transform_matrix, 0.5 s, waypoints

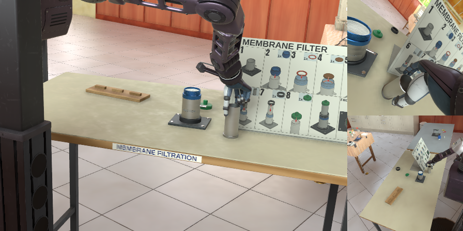R 399 -446 884, 0 0 -100, 97 -23 0, 60, tips 13 3 105, 19 75 105, 5 76 105, -8 34 55, -18 32 50. Base. Camera -1000 -818 1342, 88 35 -32, 39 -92 5
matrix: 0.231 0.973 0.000 0.399 0.973 -0.231 -0.001 -0.446 -0.001 0.001 -1.000 0.884; gripper: 0.060; thumb: 0.013 0.003 0.105; index: 0.019 0.075 0.105; middle: 0.005 0.076 0.105; ring: -0.008 0.034 0.055; little: -0.018 0.032 0.050
base: 0.000 0.000 0.000

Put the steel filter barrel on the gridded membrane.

matrix: 0.231 0.973 0.001 0.399 0.973 -0.231 -0.001 -0.446 -0.001 0.001 -1.000 0.885; gripper: 0.022; thumb: 0.013 0.018 0.104; index: 0.020 0.062 0.105; middle: 0.005 0.061 0.105; little: -0.017 0.032 0.050
